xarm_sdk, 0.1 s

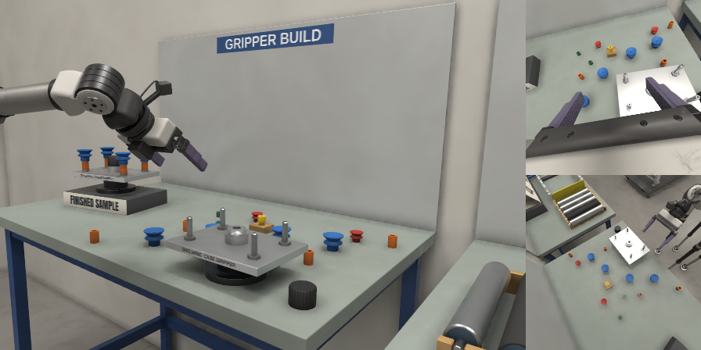R 641 215 226, 70 37 -61, 47 -88 0, 110. Base. Camera 388 -599 335, 48 86 -16, 88 -48 2
arm.set_servo_cartesian([640.8, 215.4, 226.4, 179.6, -52.2, 28.5])
arm.set_gripper_position(850)
base.move(0.0, 0.0, 0.0)

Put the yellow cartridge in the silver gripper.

arm.set_servo_cartesian([660.0, 226.2, 215.4, 179.7, -52.2, 28.4])
